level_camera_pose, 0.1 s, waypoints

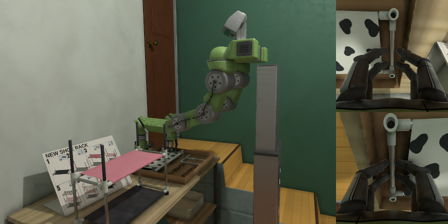R 16 563 1863, 1 100 3, -46 4 -89, 12, tips 19 -13 147, 18 15 145, -18 15 146, -18 -13 146. L -179 523 1494, -2 100 -3, -47 -4 -88, 18, tips 18 17 147, 18 -17 147, -18 -17 146, -18 17 147. Base. Camera 1373, 0 14 99, 100 3 0
R504641716501600503454504411012t500500500i500500500m500500500r500500500 L455631624498600497453496412018t500500500i500500500m500500500r500500500 B500500500

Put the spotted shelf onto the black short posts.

R504641716503600505454506411014t500501500i500501500m500501500r500497501 L455632623498600495453494412013t500496498i500506498m500505498r500494498
